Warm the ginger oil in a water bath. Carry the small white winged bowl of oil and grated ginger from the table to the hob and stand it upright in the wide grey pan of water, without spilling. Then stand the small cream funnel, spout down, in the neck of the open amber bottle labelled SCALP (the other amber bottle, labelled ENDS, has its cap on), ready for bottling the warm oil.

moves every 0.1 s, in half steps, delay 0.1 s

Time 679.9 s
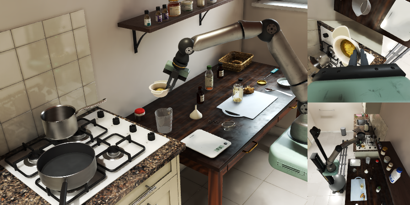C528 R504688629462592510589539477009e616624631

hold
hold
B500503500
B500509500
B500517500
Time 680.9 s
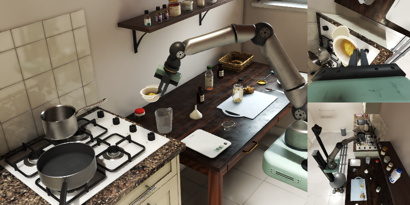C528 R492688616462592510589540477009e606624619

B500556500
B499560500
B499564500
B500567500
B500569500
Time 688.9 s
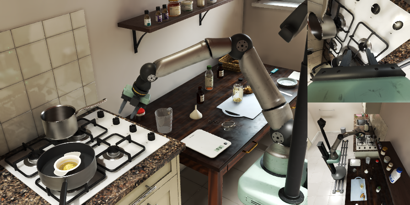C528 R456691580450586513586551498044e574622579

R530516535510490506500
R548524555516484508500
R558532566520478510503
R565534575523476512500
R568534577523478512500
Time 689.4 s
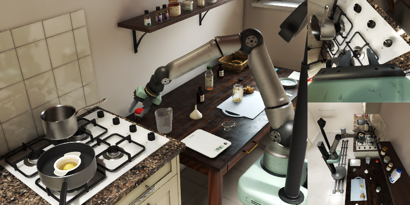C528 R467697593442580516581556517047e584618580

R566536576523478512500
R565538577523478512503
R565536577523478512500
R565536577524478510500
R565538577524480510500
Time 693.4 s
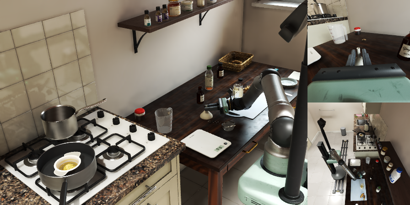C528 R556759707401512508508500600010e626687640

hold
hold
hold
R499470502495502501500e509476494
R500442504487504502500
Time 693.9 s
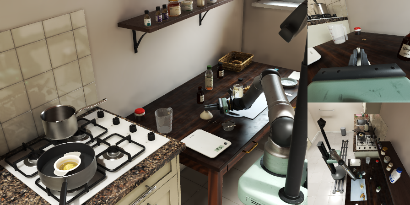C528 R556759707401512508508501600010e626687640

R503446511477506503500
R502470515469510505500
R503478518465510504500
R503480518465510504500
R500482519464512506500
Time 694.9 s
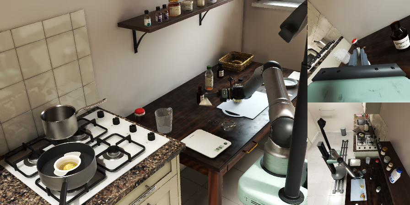C528 R557742716402511519522558579010e626676638

R500480519464512509500
R500480519466512510500
R502482520466512510500
R503482518465512511500
R502482520467512512500
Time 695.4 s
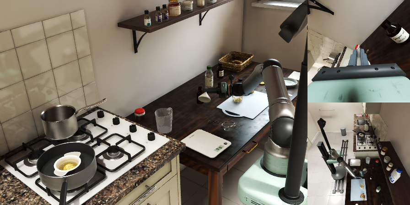C528 R558737721404510526523582552010e625673637

R502482520467512512500
R502482520467512512500
R503482518467512512500e507492497
R503484518467512512500
R505484519467512512500
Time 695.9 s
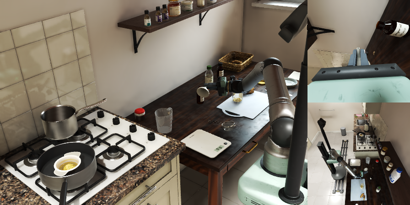C528 R558732726406508534516597520010e625671636

R502484520467512512500
R502484520467512515500
R503486518469514516500
R503490518469512516500
R501490517468512518500
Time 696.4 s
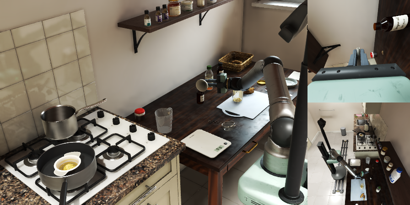C528 R559728731410507543502599488010e625669635

R501494517468512518500
R503494514470512519500
R505496515471514520500
R503498514473514521500
R503498514473512521500
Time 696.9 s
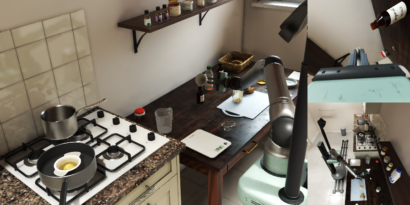C528 R560726736414505552481590461010e626669635

R503500514470512522500
R503502514472514523500e512504500
R502502513472514523500
R503502514472512523500
R502500513473512521500
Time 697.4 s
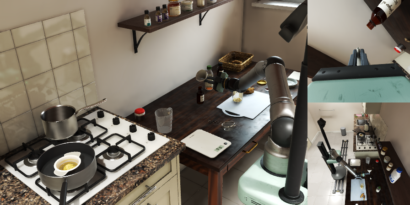C528 R560727739421502561458570442010e628670635

R503502514473514521500
R503500511472514523500
R504504509474512524500
R504502509475512525500
R502504508476514528500
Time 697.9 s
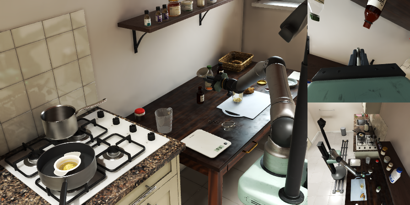C528 R561727743428502569438543434010e628670635

R501506505476514528500
R501508505479514527500
R501506505481514528500
R498512508482512526500
R485524517486508519500
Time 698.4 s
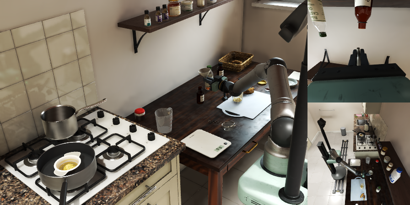C528 R561729744437500578422510438010e630672636

R471534524491506511500
R467536527497504505500
R473528521499502502500e480544514
R485516512
hold
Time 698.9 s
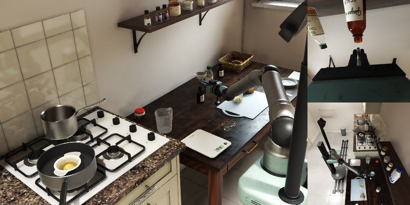C528 R555737750441500580420500441010e625682639

hold
hold
R497508505
R492516509
R493518507
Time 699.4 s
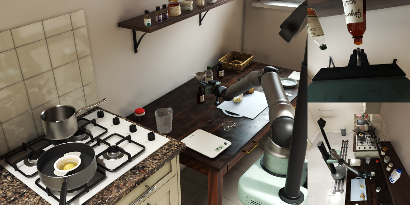C528 R554738751441500580420500441010e624684640

R497512501
R498510499
R498512499
R500510500
R500506500
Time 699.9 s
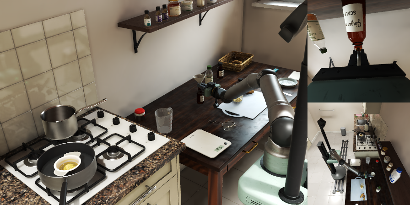C528 R553742752441500580420500441010e623687640

hold
hold
hold
R501500498500500500507
R504500498500500500520
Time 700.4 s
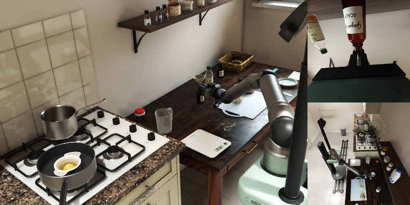C528 R553742752441500580420500441010e622688640

R504500498
R502500497500500500516
R503500495
R503500495499500502517
R502500497
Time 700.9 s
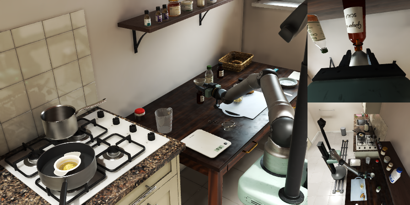C528 R554742751441500580420500441060e623687640

R502500497
R505502496
R506502494
R511500486
R520498475
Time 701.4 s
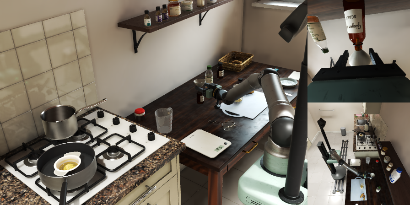C528 R555743749441500580420499441063e624686640

R530492459
R535484451499498497500
R533456457491498492500
R525432466482500487519
R516424474479500485500
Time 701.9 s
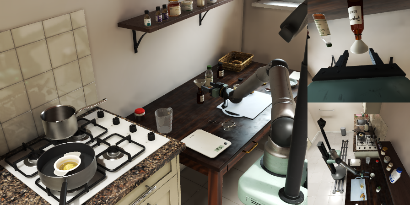C528 R563736738440506580420500440064e632673636

R513432482481500486516
R509446489484500488500
R505460491489500491500
R502480497
R501494498498500499500
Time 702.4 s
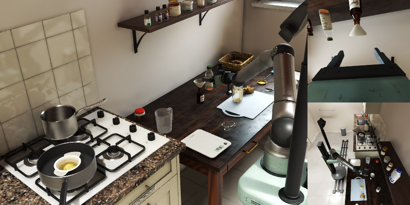C528 R566721734442524578419500441093e633651625

R502500501
hold
hold
hold
hold
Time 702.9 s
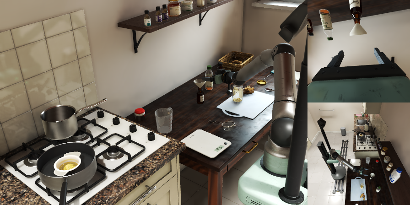C528 R567720734442524578419500441093e633651625

hold
hold
hold
hold
hold
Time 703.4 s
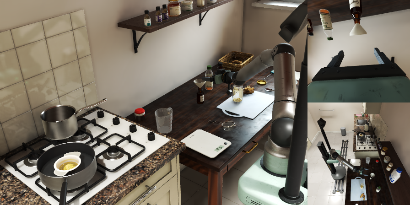C528 R566720734442524578419500441093e633651625

hold
hold
hold
hold
hold
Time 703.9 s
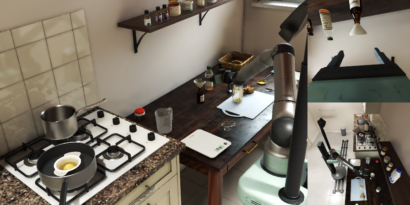C528 R566720734442524578419500441093e633651625

done
